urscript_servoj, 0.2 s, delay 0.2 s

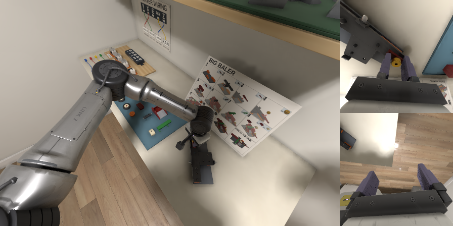R joints 143 72 -115 134 119 -98 60, 317 -317 318, 0 0 -100, 0 -100 0, 94. L joints 94 27 -109 104 89 -72 -129, 486 81 61, 0 0 -100, 44 90 0, 28. Torso joints 426. Base. Head 34 54. Camera 221 41 606, 49 33 -81, 55 -83 0
servoj([2.5008, 1.2593, -2.0108, 2.3395, 2.0766, -1.7133, 1.0549]) # right
rq_move(0) # right
servoj([1.6328, 0.4648, -1.9100, 1.8198, 1.5509, -1.2561, -2.2511]) # left
rq_move(180) # left
set_torso([0.426])
set_base([0.000, 0.000, 0.0000])
set_head([0.5869, 0.9412])

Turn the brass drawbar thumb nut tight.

servoj([2.5054, 1.2568, -2.0076, 2.3347, 2.0838, -1.7180, 1.0543]) # right
servoj([1.6330, 0.4687, -1.9016, 1.8233, 1.5518, -1.2620, -1.3527]) # left
set_torso([0.423])
set_base([0.000, 0.000, 0.0001])
